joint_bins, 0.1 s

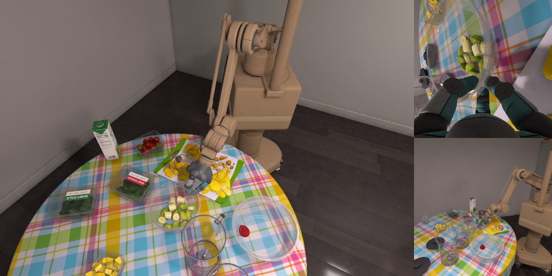R joints -65 71 157 -13 49 -161, 370 633 69, 43 52 -74, -47 -57 -67, 11, tips 0 -19 119, 12 7 121, -13 8 122. Torso joints 104. Camera 314 1136 876, -1 -70 -71, -100 1 0

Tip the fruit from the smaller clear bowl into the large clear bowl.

128 128 128 128 128 128 0 128 132 124 121 125 120 135 124 119 128
